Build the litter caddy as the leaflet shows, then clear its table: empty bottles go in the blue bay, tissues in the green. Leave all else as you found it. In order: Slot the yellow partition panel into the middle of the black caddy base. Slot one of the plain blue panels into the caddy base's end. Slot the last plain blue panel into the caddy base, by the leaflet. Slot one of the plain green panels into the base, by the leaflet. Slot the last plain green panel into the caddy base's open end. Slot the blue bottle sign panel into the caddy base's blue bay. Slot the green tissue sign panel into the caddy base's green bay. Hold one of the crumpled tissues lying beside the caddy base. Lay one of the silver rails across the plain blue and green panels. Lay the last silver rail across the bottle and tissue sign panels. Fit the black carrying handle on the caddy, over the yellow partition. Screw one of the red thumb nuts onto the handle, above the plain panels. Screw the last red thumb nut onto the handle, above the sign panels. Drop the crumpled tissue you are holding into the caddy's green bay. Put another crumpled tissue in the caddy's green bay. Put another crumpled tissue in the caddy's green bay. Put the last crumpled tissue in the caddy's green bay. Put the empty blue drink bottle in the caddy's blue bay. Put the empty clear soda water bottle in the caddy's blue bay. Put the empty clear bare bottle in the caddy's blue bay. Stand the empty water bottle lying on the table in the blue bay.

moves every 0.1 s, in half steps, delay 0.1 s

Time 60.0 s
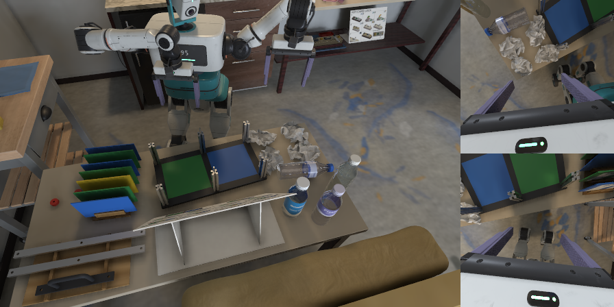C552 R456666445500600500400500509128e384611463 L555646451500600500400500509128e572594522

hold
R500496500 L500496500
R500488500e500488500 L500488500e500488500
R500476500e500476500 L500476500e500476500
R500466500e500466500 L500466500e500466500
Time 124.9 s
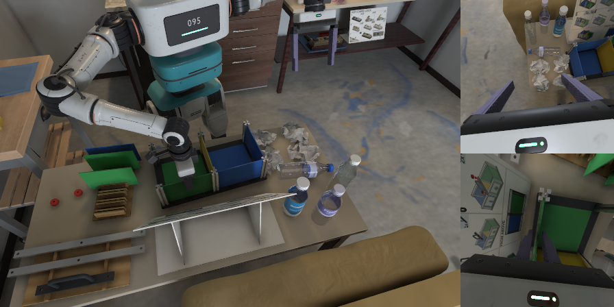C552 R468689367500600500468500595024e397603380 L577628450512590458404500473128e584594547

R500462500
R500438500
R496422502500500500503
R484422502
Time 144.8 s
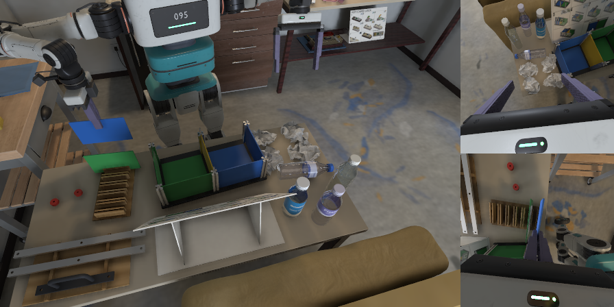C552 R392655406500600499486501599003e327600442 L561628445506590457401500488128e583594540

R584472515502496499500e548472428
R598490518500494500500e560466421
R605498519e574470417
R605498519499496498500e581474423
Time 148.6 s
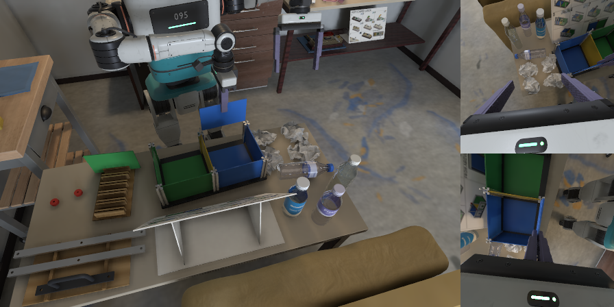C552 R498657427500600500468500595003e426588406 L561628445506590457401500488128e583594540

R500512500
R500512500
R500510500
R500510500
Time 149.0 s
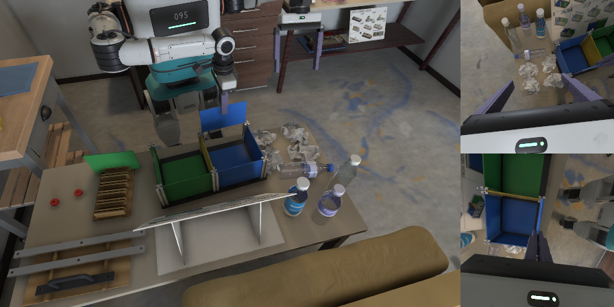C552 R498660427500600499468500595003e427589406 L561628445506590457401500488128e583594540

R500510500
R500510500
R500508500
hold
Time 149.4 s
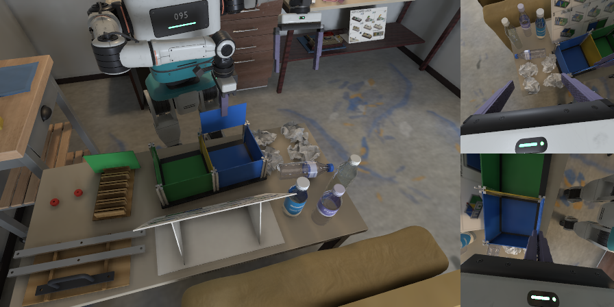C552 R498662427500600500468500595003e427590406 L561628445506590457401500488128e583594540

hold
hold
R500514500
R500530500
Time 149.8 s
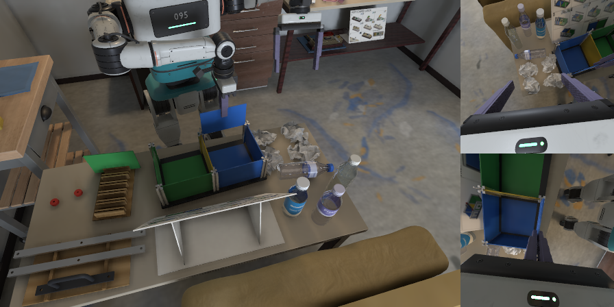C552 R498663427500600500468500595003e427591406 L561628445506590457401500488128e583594540

R500546500
R500554500
R500558500
R500560500
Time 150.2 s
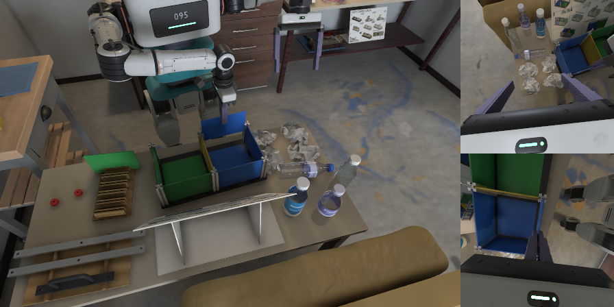C552 R498674427500600500468500595003e427595405 L561628445506590457401500488128e583594540

R500556500
R500548500
R502534499
R500524500
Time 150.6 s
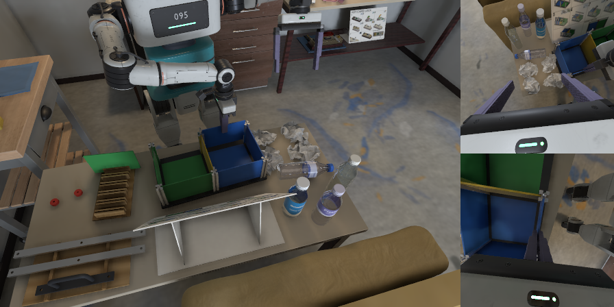C552 R498686427500600500468500595003e428602406 L561628445506590457401500488128e583594540

R500516500
R500514500
hold
hold
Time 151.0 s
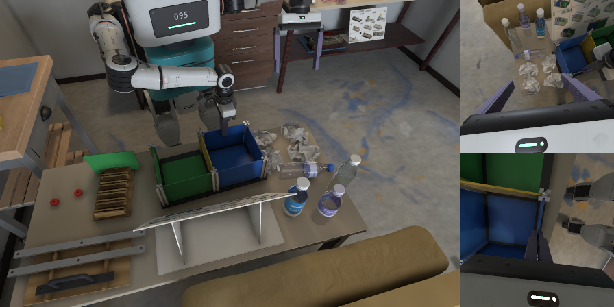C552 R498689427500600500469500595003e429604406 L561628445506590457401500488128e583594540

hold
R500500500500500500521
hold
hold
hold
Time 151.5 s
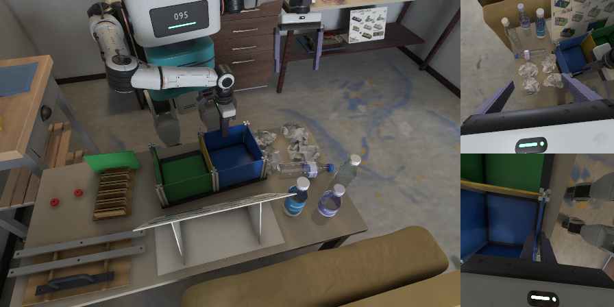C552 R498689427500600500469500595023e429605406 L561628445506590457401500488128e583594540

hold
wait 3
R500484500e495484498
R499462498e497472497
R499436498
